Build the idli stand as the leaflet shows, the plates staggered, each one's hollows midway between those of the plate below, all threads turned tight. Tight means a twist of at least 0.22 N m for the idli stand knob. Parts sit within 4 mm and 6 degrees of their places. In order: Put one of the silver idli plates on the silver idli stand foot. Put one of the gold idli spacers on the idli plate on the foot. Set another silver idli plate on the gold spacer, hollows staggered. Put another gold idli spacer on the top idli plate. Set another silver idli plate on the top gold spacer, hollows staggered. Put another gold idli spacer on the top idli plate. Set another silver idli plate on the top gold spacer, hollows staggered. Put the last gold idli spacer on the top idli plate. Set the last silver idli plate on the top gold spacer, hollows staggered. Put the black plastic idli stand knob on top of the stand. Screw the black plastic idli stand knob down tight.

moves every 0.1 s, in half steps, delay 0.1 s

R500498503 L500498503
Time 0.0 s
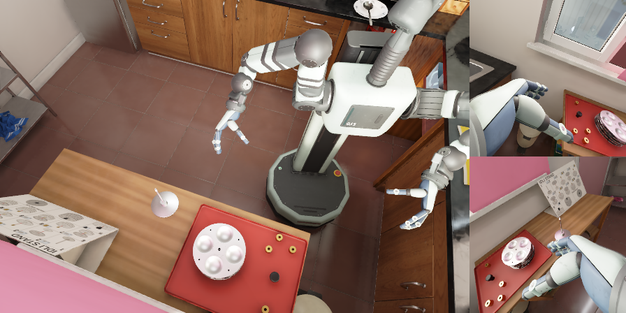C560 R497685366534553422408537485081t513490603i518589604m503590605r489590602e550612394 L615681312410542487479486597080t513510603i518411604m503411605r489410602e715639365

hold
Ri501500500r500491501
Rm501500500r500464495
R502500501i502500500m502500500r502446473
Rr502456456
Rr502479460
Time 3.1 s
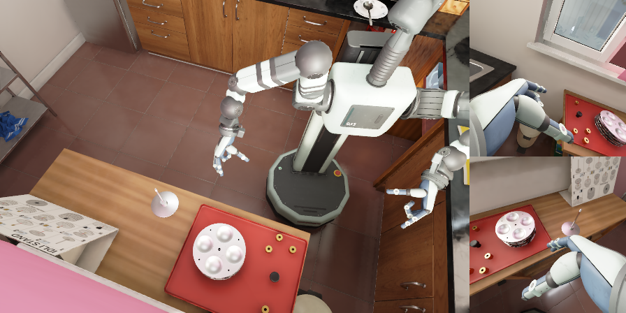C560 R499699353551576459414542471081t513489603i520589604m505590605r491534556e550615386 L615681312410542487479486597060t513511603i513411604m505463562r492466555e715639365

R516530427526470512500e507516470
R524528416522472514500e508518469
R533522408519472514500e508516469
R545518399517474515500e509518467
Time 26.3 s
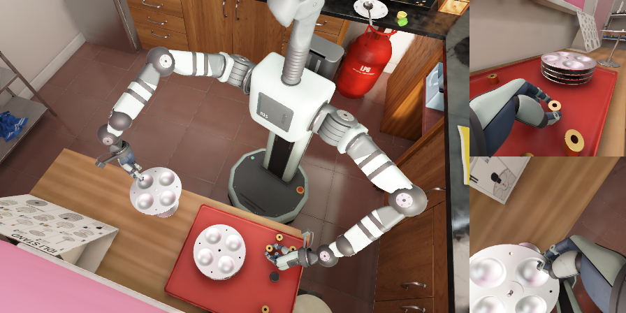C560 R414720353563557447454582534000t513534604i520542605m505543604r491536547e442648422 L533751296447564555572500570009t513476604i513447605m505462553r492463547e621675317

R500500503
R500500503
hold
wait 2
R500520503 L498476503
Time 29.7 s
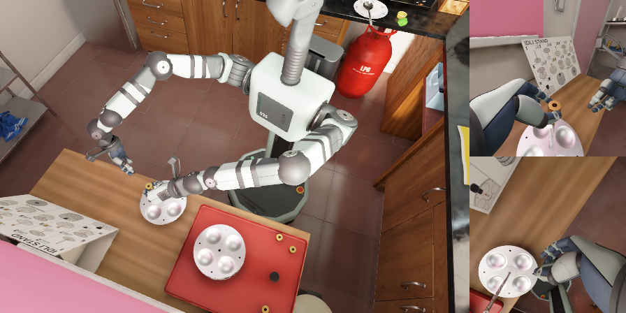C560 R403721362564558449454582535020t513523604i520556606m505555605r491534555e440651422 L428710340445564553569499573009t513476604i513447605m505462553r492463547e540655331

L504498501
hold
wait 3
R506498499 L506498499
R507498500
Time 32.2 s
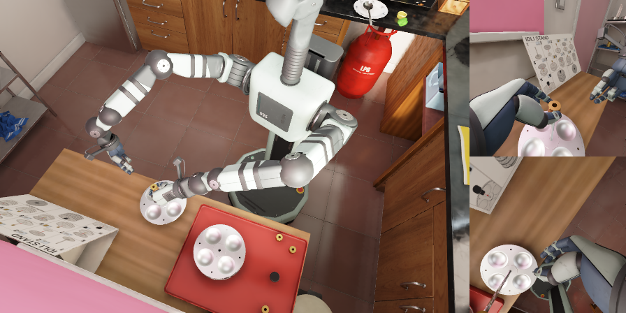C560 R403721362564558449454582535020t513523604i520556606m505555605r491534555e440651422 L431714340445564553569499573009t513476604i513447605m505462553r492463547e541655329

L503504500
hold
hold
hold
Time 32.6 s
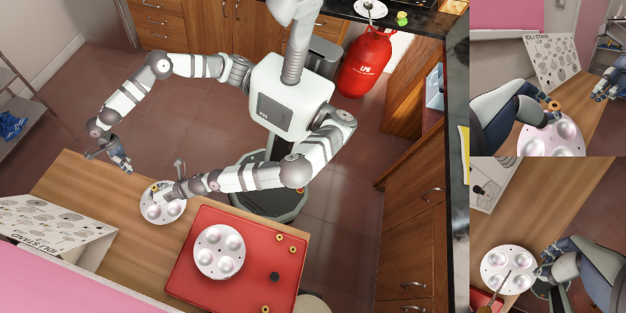C560 R403721362564558449454582535020t513523604i520556606m505555605r491534555e440651422 L431715340445564553569499573009t513476604i513447605m505462553r492463547e541656329

L504520501
L504542501
R503498500 L503562500
L502570501
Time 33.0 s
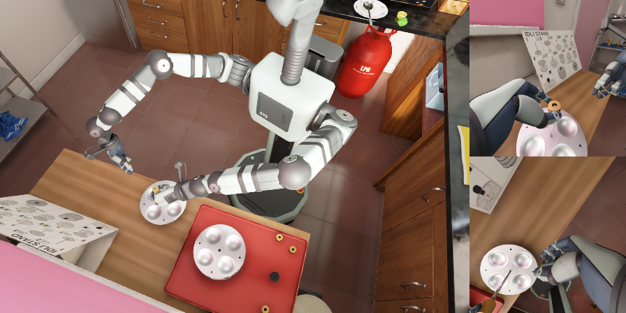C560 R403720362564558449454582535020t513523604i520556606m505555605r491534555e440651422 L431721340445565553569500573009t513476604i513447605m505462553r492463547e539661329

L504574501
L504570501
L504560501
L502546501t501490497i502511496
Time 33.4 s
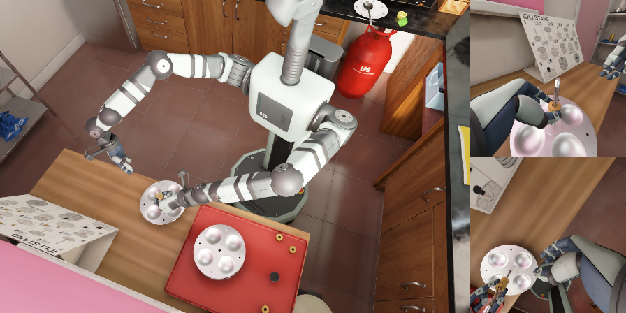C560 R403720362564558449454582535020t513523604i520556606m505555605r491534555e440651422 L431737341445564553569499573009t513476604i513447605m505462553r492463547e536671329

L503532500t500496499i500504499
L503518500t500501500i500499500
L503508500
Lt500501500i500499500
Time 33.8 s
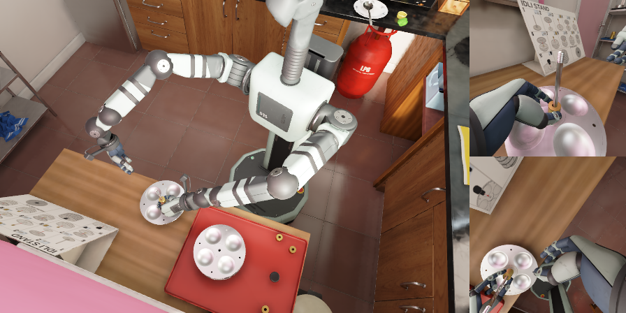C560 R403720362564558449454582535020t513523604i520556606m505555605r491534555e440651422 L431744340445564553569500573011t513478604i513446606m505462553r492463547e535675329

Li500499500
R507498500 L506496499t500503500i500497500
R526498499499504502500 L517488490t500507500i500493500m500501502r500501502
R548496496498508503500 L532478477t500509500i500491500m500501506r500502505
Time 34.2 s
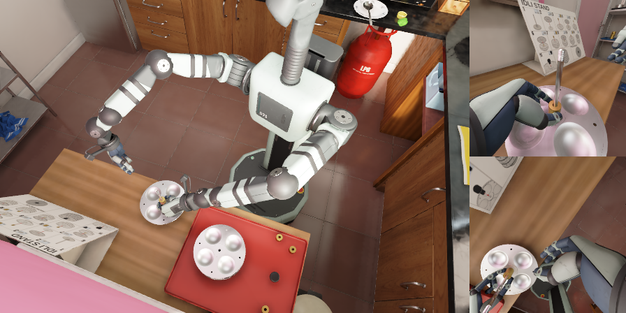C560 R404721362564558449454582535020t513523604i520556606m505555605r491534555e440650422 L432744340445564553569499573014t513480604i513443606m505462553r492463547e535675329

R575494493499510504500 L554472463503492500500t500505500m500502506r500502505e544474468
R596496488501512506500 L574474457505482496500m500501506r500502505e558470461
R606498481500514507500 L586476451508474493500m500500504r500501504
R607498477497514508500 L593478452510470493500
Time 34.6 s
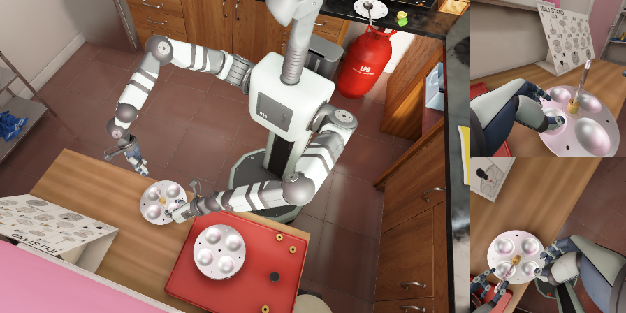C560 R423721358556560443454580539020t513523604i520556606m505555605r491534555e441642432 L446738330440564548559495580023t513486604i513435606m505464561r492466553e549667320

R606500471497516508500 L596480451510466493500m500499502r500500502
R604504463498516506500 L596480451509466492500
R602506456498516506500 L594480450510466490500
R598508451500516507500 L594480450512466491500
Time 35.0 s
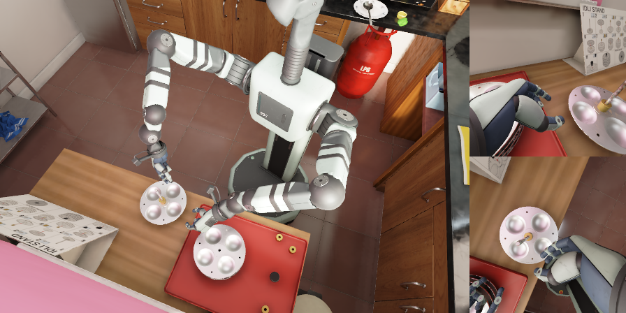C560 R444722349545562435455578543020t513523604i520556606m505555605r491534555e444640430 L466734318434565537536486592024t513486604i513435606m505463562r492466555e564658315

R596510444500516507500 L596482451510466493500
R592510439498516506500 L596484451509466492500
R586512434498518506500 L594484453510466490500
R578514431498516506500 L593486452510466490500
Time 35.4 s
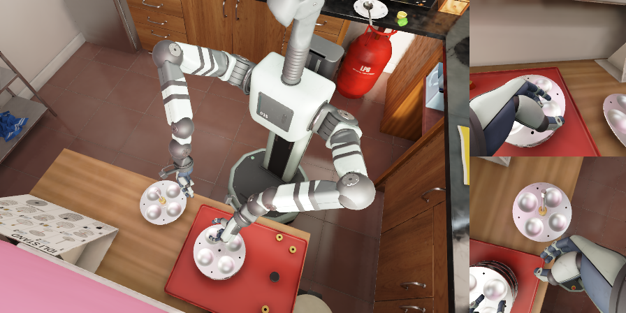C560 R464724335533563430456576548020t513523604i520556606m505555605r491534555e452639413 L487730306430567524511477597024t513486604i513435606m505463562r492466555e579652314

R570514432498514506500 L589492454509468492500e560490502
R559512437499514504500 L584494457509470492500e553498502
R544510450499510504500 L567496467508476493500
R529506467498506503500 L547496477504484495500
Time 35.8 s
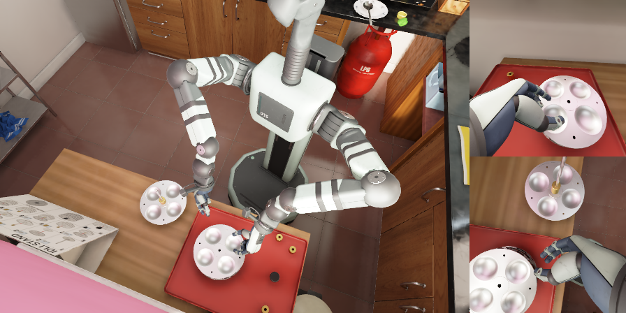C560 R476727321524564427458574552020t513523604i520556606m505555605r491534555e464642398 L504729296429570513488470595024t513486604i513435606m505463562r492466555e592650315

R512502487 L523498489502492497500
L506498499501496498500
hold
hold
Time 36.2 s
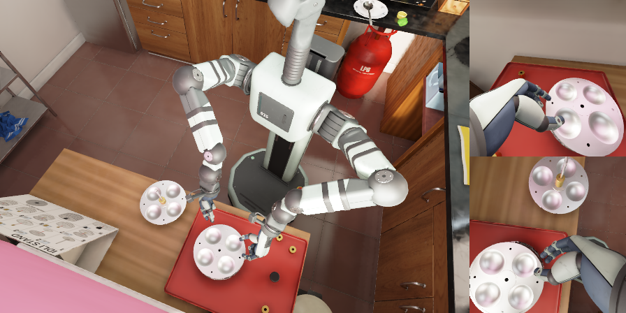C560 R478728319523564426458575552020t513523604i520556606m505555605r491534555e466643396 L507729294430570511484469594024t513486604i513435606m505463562r492466555e593649315

hold
hold
R498498503 L498498503
hold
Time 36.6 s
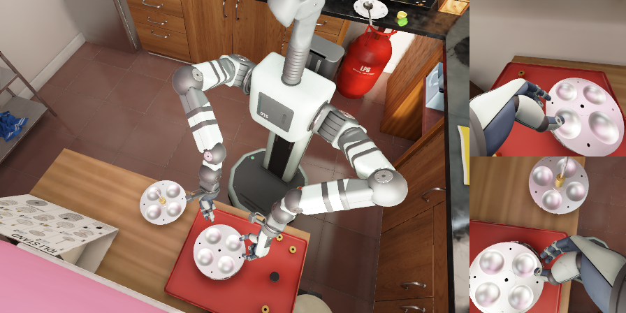C560 R478728319523564426458575552020t513523604i520556606m505555605r491534555e466643396 L507729294430570511484469594024t513486604i513435606m505463562r492466555e593650315

L496500505
hold
L500498503
hold
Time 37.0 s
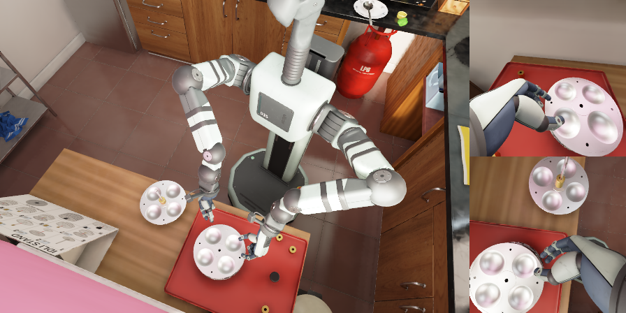C560 R477728319523564426458575552020t513523604i520556606m505555605r491534555e466643396 L507729295430571511484470594024t513486604i513435606m505463562r492466555e593649315

L499506502
L498522499
L498530499498500499500
L498528499
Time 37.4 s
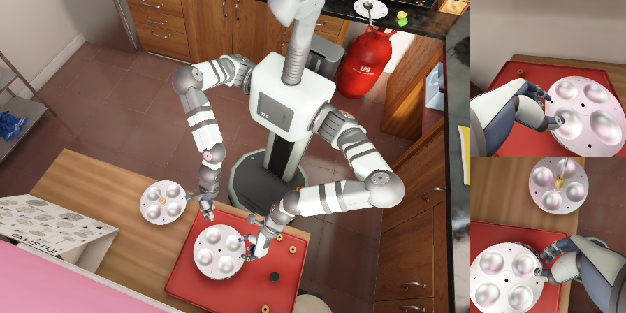C560 R477728319523564426458575552020t513523604i520556606m505555605r491534555e466643396 L507734294430571511484470594024t513486604i513435606m505463562r492466555e591652314

L499522502
R499498504 L500516503
L500510503
L500512503
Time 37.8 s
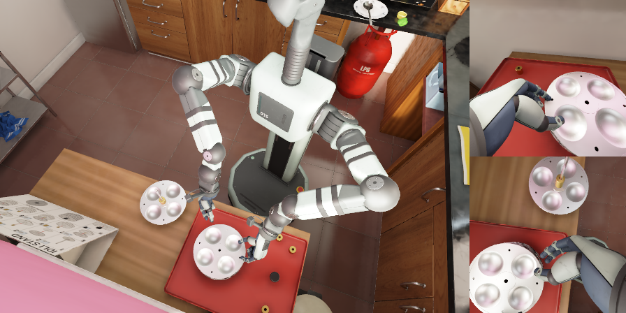C560 R477728319523564426458575552020t513523604i520556606m505555605r491534555e466643396 L507737294430571510484470594024t513486604i513436605m505463562r492466555e590654313

L498510503
hold
L499500502
hold
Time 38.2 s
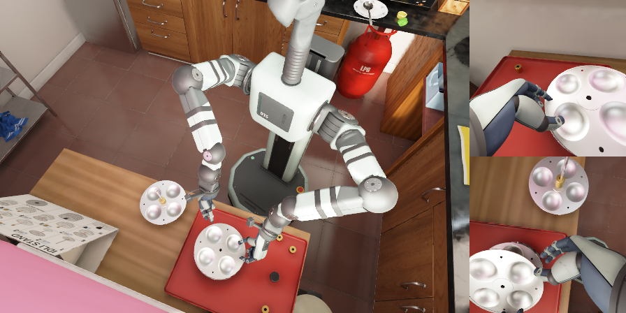C560 R477728319523564426458575552020t513523604i520556606m505555605r491534555e466643396 L507739294430571510484470594024t513486604i513436605m505463562r492466555e589655313

hold
R500508490499496502500
R501516476499494504500
R503518475499494504500 Li500499499
R507516480t500502500i500497500m500498500
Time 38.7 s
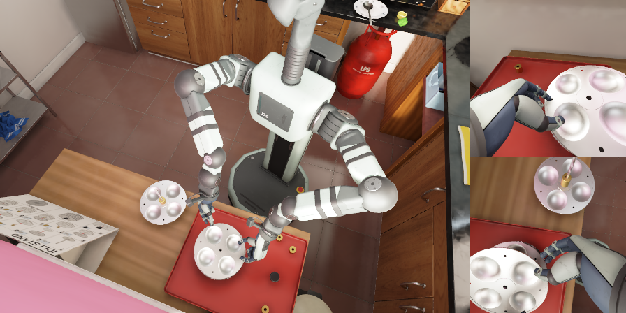C560 R477730315523564427455574550020t513523604i520556606m505555605r491534555e467645394 L507739293430571510484470594024t513486604i513436605m505463562r492466555e589655313

R506516485t500505500i500494500m500495500 Li499498500
R505514486t500505500 L499498504
R503508492t500505500i500494500m500495500
Rt500505500i500494500m500495500
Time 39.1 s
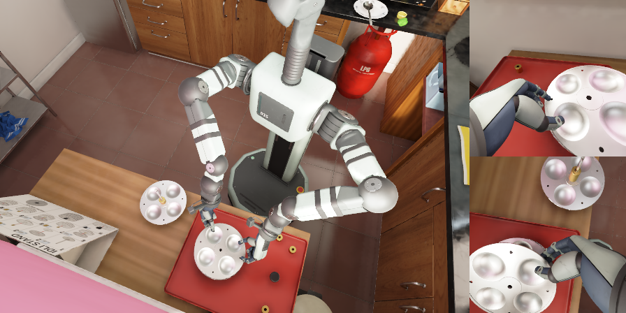C560 R479734311524564427454574550010t513528605i520550606m505551605r491534555e470649390 L507739294430571510484470594024t513486604i512435605m505463562r492466555e589655313

Rt500504500i500494500m500495500
Rt500505500i500493500m500495500
Rt500505500m500495500
Rt500501499i500498499m500499499
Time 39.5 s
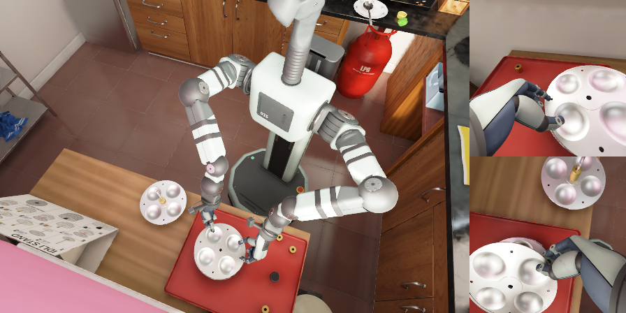C560 R479734311524564427454574550000t513532605i520544606m505545606r491534555e470649390 L507739294430571510484470594024t513486604i512435605m505463562r492466555e589655313

Rt501512495i498493497m500496497r500500499
Rt502523489i496488495m499491494r500500497
Rt504530483i495484492m499487492
Rt504529484
Rt504526487i497486493m500489494r500500498
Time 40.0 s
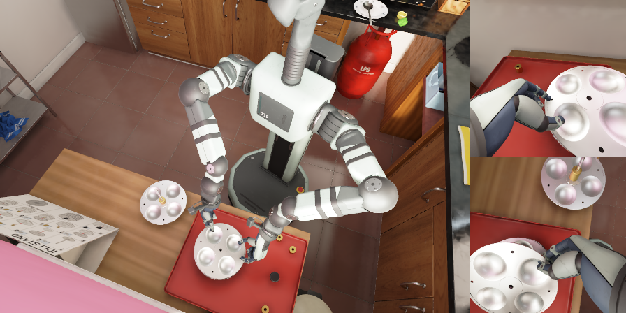C560 R479734311524564427454574550000t513534604i519543605m504543604r491534552e470649390 L507739294430571510484470594024t513486604i512435605m505463562r492466555e590655313

Rt502520491i497490496m500492496r500500498 Li501499500
R500498503498500499500i497490495r500500498 L500496503
Rr500500498 L512484501
Rm498491495r500501498 L525470496i500499501
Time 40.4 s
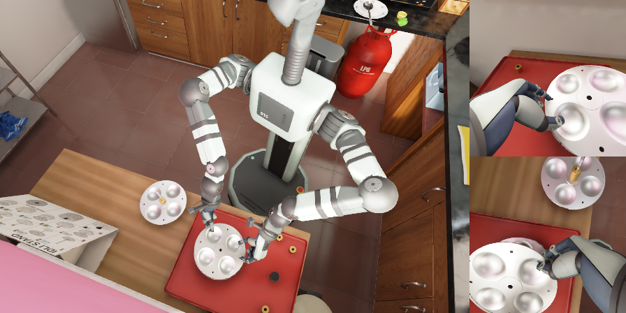C560 R479734311524564427455574550000t513533604i521542605m506543604r491534550e470649390 L507738294430571510484470594024t513486604i513435605m505463562r492466555e591654313

R499496504498500493500i496491496r500501498 L539458487499502502500i499500500
R498494506495502486500 L549454474495504504500
R497494508492502477500 L550478450489506504500i500501500
R496492509491502471500t504521491r500501499 L546504427484508505500i500501500
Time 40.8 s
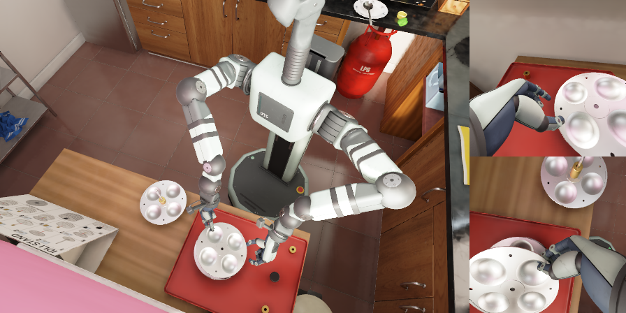C560 R479733312528560425460578548000t512533604i520542605m504543604r491535548e465649393 L516730288429570510486473595024t513486604i512435605m505463562r492466555e606654316

R488488513491504468500t505522489i497490495m500490494 L544520416481510506500
R477482521491506471500t504521491i497490496m500491495r500501499 L544524413480510507500
R457470538494512481500t505522489i497489495 L543524415480510507500
R436462553496516492500t505525487i497488494m501489494 L543524418480510507500
